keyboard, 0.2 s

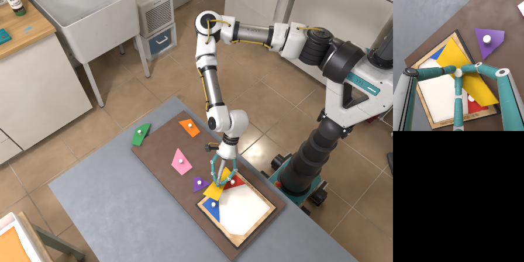R 87 1136 451, -17 86 -47, 30 50 81, 11, tips 0 -11 198, 11 6 199, -10 6 199. Base. Camera 1233, 0 85 53, 100 0 0

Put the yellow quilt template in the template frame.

> d18 s6 q8 x11
